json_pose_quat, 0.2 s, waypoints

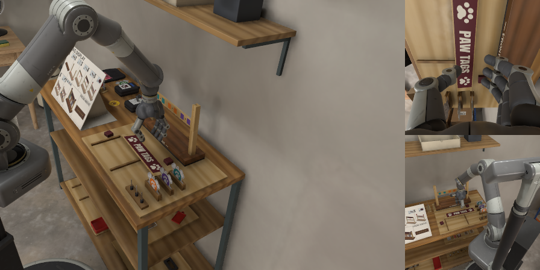R 578 -171 117, 1 0 -100, 89 -45 1, 47, tips 0 -36 176, 30 34 178, 0 34 178, -30 34 178. Base. Camera -377 -841 937, 75 33 -57, 47 -88 10
{"arm": {"position": [0.578, -0.171, 0.117], "rotation": [0.005, 0.852, 0.524, 0.006], "gripper": 0.047, "thumb": [0.000, -0.036, 0.176], "index": [0.030, 0.034, 0.178], "middle": [0.000, 0.034, 0.178], "ring": [-0.030, 0.034, 0.178]}, "base": [0.000, 0.000, 0.000]}

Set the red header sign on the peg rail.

{"arm": {"position": [0.572, -0.171, 0.105], "rotation": [-0.058, 0.852, 0.519, -0.033]}}
